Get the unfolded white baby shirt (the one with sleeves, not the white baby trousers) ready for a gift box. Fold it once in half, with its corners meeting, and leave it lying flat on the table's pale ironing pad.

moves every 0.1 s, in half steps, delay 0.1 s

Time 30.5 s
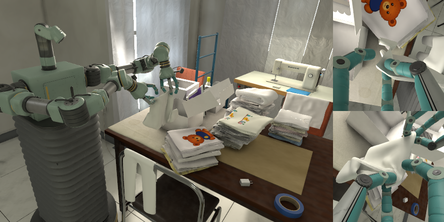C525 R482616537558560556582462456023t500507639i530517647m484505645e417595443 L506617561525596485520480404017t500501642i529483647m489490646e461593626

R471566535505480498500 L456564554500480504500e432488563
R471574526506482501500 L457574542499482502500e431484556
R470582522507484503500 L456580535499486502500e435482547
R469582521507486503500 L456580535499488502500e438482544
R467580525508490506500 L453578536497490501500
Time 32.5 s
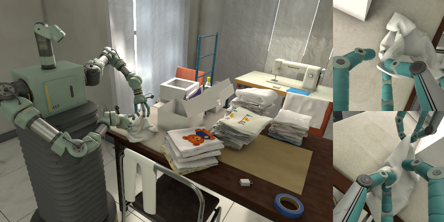C525 R442678573529552580594498467023t500507639i530517647m484505645e400653461 L462679602527587459529452418017t500501642i529483647m489490646e395588654

R450546539505500509500 L451550539492502499500
R456536533e477528527 L456540533495502498500
R463528527e491512520 L463532529
R473520521e503498512 L472522523
R481512513e507492508 L480514515
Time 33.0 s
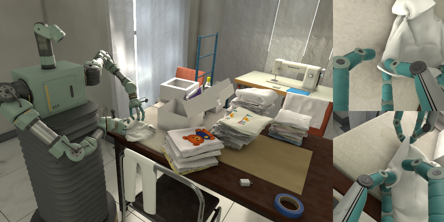C525 R434686580527551581594502467023t500507639i530517647m484505645e395659466 L454688609528584454528447420017t500501642i529483647m489490646e385594654

R488506508 L488508508
hold
hold
hold
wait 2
L499496497
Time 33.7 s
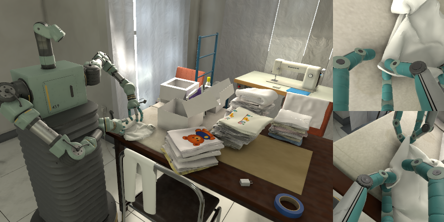C525 R432687582527551581594502467023t500507639i530517647m484505645e395659466 L452690611528585454528447420017t500501642i529483647m489490646e384595654

L502496496
hold
L502496496
hold
hold
hold
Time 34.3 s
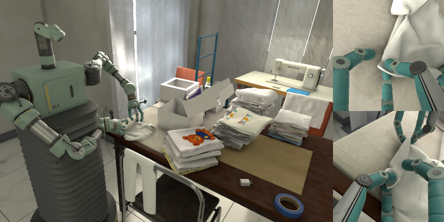C525 R432687582527551581594502467023t500507639i530517647m484505645e396659466 L453689610528585454528447420017t500501642i529483647m489490646e385594654

Rt500486506i489494501m502504502
Rt500461508i492496500m494509502
R498496499t500460506m494510501
Rt500476501m494506500
Rt500468504i493496497m508495497
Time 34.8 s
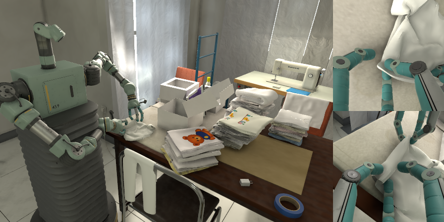C525 R432687582527551581594502467037t500470646i522513647m480513647e396659466 L453689610528585454528447420017t500501642i529483647m489490646e385594654

Rt500466503i484491493m519488493
Rt500474498i501501500m498500500
Rt500499496
Rt500513497
Rt500515499
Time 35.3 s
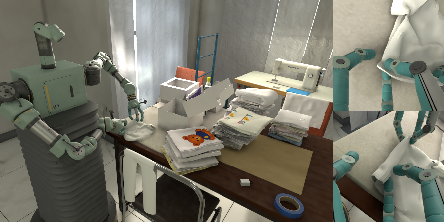C525 R433687581527551581594502467052t500442647i519511645m482511645e396659466 L453689610528585454528447420017t500501642i529483647m489490646e385594654

Rt500512500m498501501
Rt500512500
Rt500512500
Rt500512500
Rt500512500
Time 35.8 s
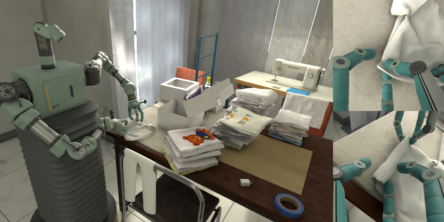C525 R432687582527551581594502467041t500463647i521513646m479512646e396659466 L453689610528585454528447420017t500501642i529483647m489490646e385594654

Rt500502499i497498499m504498499
Rt500507497i487492495m513492495
Rt500503500i501500500m500499500
Rt500507499i496498498m504497498
Rt500498502i507504503m492505503
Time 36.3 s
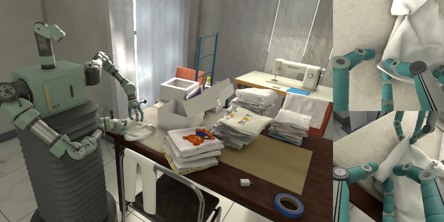C525 R433687581527551581594502467026t500473645i516509644m485508645e396659466 L453689610528585454528447420017t500501642i529483647m489490646e385594654

Rt500501501m494504502
hold
R496496498
R496494498
R497494497m498501500
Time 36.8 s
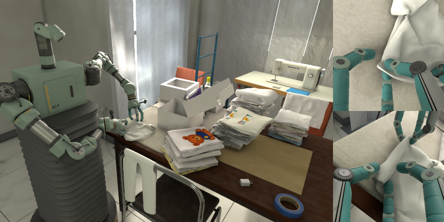C525 R432687581527551581594502467033t500475646i521512647m479512646e396659466 L453689610528585454528447420017t500501642i529483647m489490646e385594654

R496490494
R494484489m499500500
R491474481
R489464471
R487452461 L497496503
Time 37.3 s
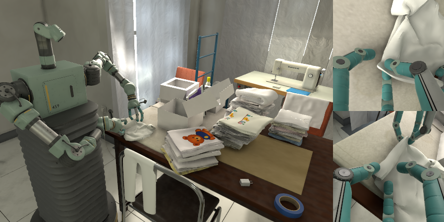C525 R431683579527551581594502467034t500475646i521512647m478513646e396658463 L453689610528585454528447420017t500501642i529483647m489490646e385594654

R489444451 L498496505
R496436441496502500500 L498496514503498499500
R505432432492504499500e531446442 L497498525505496498500
R516428422488504497500e537430438 L496498538509496495500
R524424412484506497500 L496498547511494494500
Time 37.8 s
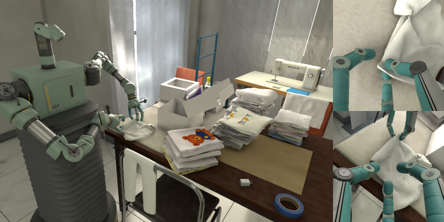C525 R432670566529554579594501465034t500475646i521512647m478512646e400650451 L453689614529585457529449419017t500501642i529483647m489490646e383594654

R529422408482506496500 L498498554513494495500
R530420406482508496500 L497498556513492495500e480498495
R531420407482508496500e518434455 L499498556511492494500e479502497
R531422407482508496500e523388434 L498498554511492494500e479502497
R528428414482506496500e520382437 L497498551511494494500e487498499
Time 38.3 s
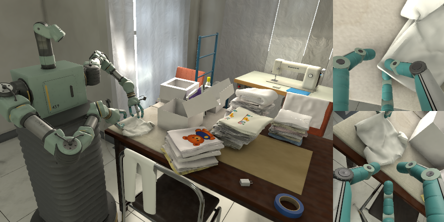C525 R439655546534563569592494461034t500475646i521512647m478512646e405632437 L453690626535587466531455416017t500501642i529483647m489490646e379593653

R527434422484506497500 L497498545511494496500e498488499
R517450442487504499500 L498498534509496495500e506484501
R512466459492504499500 L498498523e513488501
R505480478 L499498513503498499500
hold
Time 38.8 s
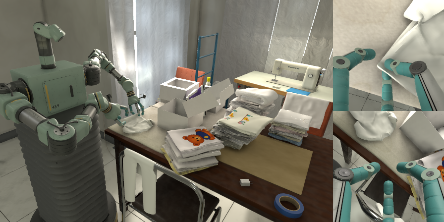C525 R443645533538568562590488458034t500475646i521512647m478512646e407613428 L453690633538588472532459415017t500501642i529483647m489490646e379590653

L497498501
hold
hold
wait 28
L498496499t500524505i489506500m492500501
Lt500528505m491500501
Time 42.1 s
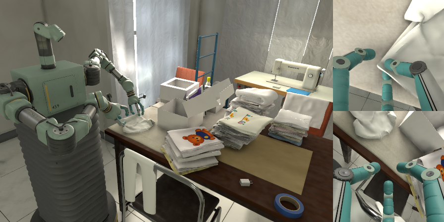C525 R443645533538568562590488458034t500475646i521512647m478512646e407613428 L453690634538588472533459415019t500506643i527484647m487491646e379590653

Lt500527504m490498501
Lt500505501m497498501
L498496499t500495500m501499500
L498494499t500492500
L498490499t500496499
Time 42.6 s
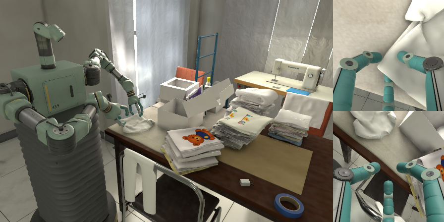C525 R443645533538568562590488458034t500475646i521512647m478512646e407613428 L453690634538588472533459415027t500522647i518489647m481489647e379590653

L497488501
L497476503
L496460505
L498444499501502498500
L503436493501504498500
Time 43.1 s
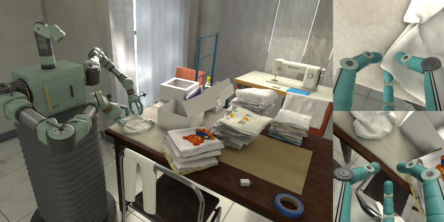C525 R443645533538568562590488458034t500475646i521512647m478512646e407613428 L453684634538588472533459415027t500521646i518489647m481489647e377586652

L516444470499510497500
L531460442498516499500
L546476413496524498500
L554486395496528498500e588496509
L557490390497532497500e595504508
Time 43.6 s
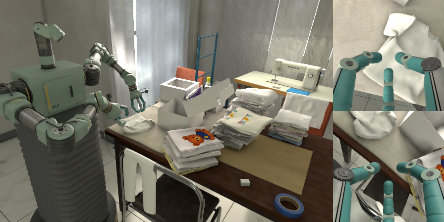C525 R443645533538568562590488458034t500475646i521512647m478512646e407613428 L461676619534588466519458411027t500521646i518489647m481489647e386580653

L558492386497532497500e601512504
L552496396499528497500
L547506411499524497500
L534518439499518497500
L522534471
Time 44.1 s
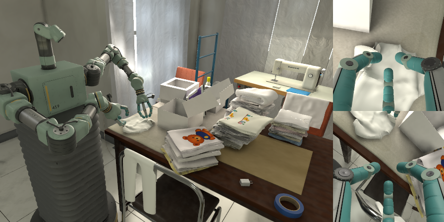C525 R443645533538568562590488458034t500475646i521512647m478512646e407613428 L471677601528587459503457410027t500521646i518489647m481489647e406582653

L512542497
L508542517
L508532526
L512520532
L514510537500500500500
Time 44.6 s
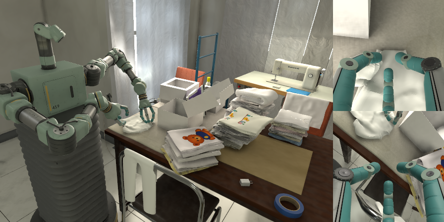C525 R443645533538568562590488458034t500475646i521512647m478512646e407613428 L474686604528587458501457410027t500521646i518489647m481489647e411587653

L515504540
L516502542
L516502542
L517504541
L515504540
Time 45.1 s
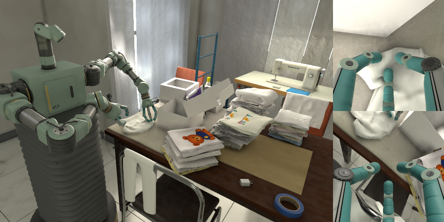C525 R443645533538568562590488458034t500475646i521512647m478512646e407613428 L478687612528587458501456410027t500521646i518489647m481489647e409591653

L515504540
L515504540
L517504541
L517502541e503524499
L517500541
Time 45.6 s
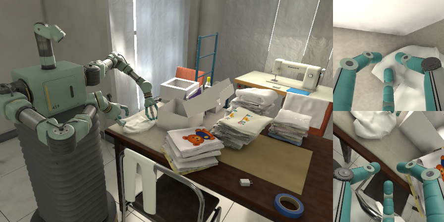C525 R443645533538568562590488458034t500475646i521512647m478512646e407613428 L482688621528586458501456410027t500521646i518489647m481489647e409595653

L516500542
L515498540
L515496540
L513486534
L510470531
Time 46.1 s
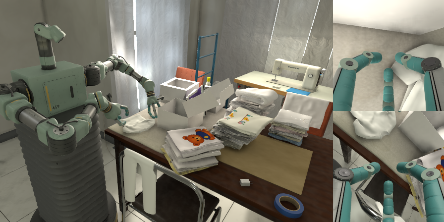C525 R443645533538568562590488458034t500475646i521512647m478512646e407613428 L486688629528586458501456410027t500521646i518489647m481489647e410598653

L507460523
L504458515
L503468508
L500480504
hold
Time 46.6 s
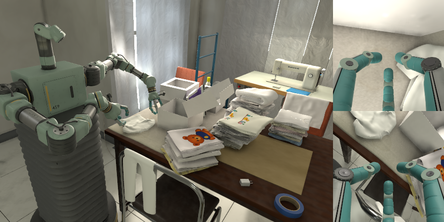C525 R443645533538568562590488458034t500475646i521512647m478512646e407613428 L487682633528587458501456410027t500521646i518489647m481489647e409595653

hold
hold
L493488497500498500500t500504500i504498500m496498500
L488474492500496500500t500513500i512494500m489494500
L478450486500492500500t500520500i518490500m482490500
L468426479502486501500t500524500i522487500m478487500e454452504
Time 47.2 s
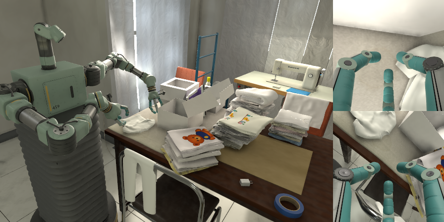C525 R443645533538568562590488458034t500475646i521512647m478512646e407613428 L486679632528587459502457410042t500530646i525486647m475486647e407592654

L457404474502482501500t500526500i523486500m477486500e436434502
L451388471502478501500t500521500i520489499m480489499e431426497
L449382468502478501500i513493499e427418491
L449378468501478503500e430420486
L449380466501478503500e435420479
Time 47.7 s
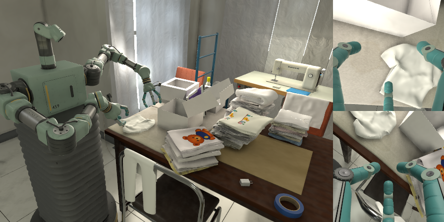C525 R443645533538568562590488458034t500475646i521512647m478512646e407613428 L477656626534588466517458411108t500562647i554469646m446469646e392576653

L450380469499476502500m499499500
L454390470500478500500
L457402474500482500500
L468426479500486500500
L478450486
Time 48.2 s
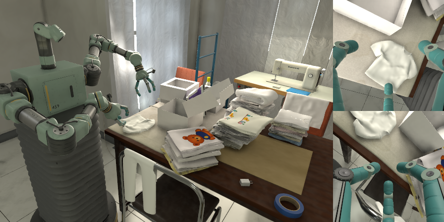C525 R443645533538568562590488458034t500475646i521512647m478512646e407613428 L468635621538588471530459414110t500563647i554469646m445469646e379561647

L488472492499496502500
hold
hold
hold
hold
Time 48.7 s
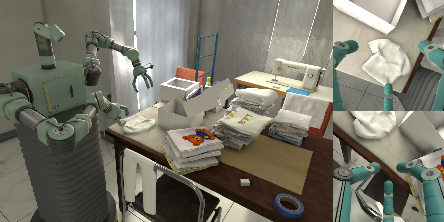C525 R443645533538568562590488458034t500475646i521512647m478512646e407613428 L467631620537588472532459415110t500563647i554469646m445469646e377559646

hold
hold
hold
hold
hold
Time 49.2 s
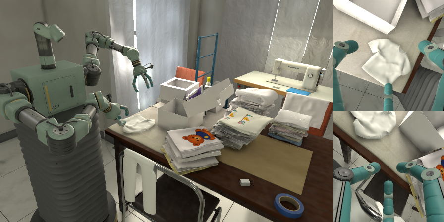C525 R443645533538568562590488458034t500475646i521512647m478512646e407613428 L466631620537588472532459415110t500563647i554469646m445469646e377559646

hold
hold
hold
hold
hold
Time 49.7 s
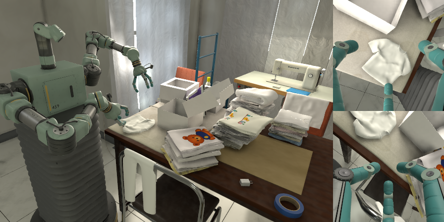C525 R443645533538568562590488458034t500475646i521512647m478512646e407613428 L467631620537588472532459415110t500563647i554469646m445469646e377559646

done
